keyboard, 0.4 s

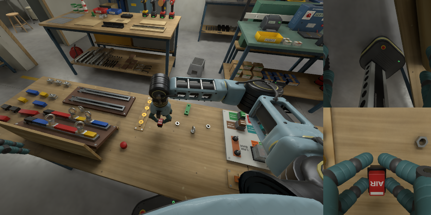R -1 485 339, 2 99 14, 98 0 -18, 5, tips 19 -12 130, 19 9 129, -19 17 132, -19 -18 131. L -460 365 86, 0 100 0, 51 0 86, 112, tips 19 66 131, 19 -66 131, -19 -66 131, -19 66 131. Base. Head -16 50. Camera 1448, 0 77 64, 100 0 0

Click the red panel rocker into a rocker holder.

R> d83 r23 w7 e1 z12 ring 0 2 -1
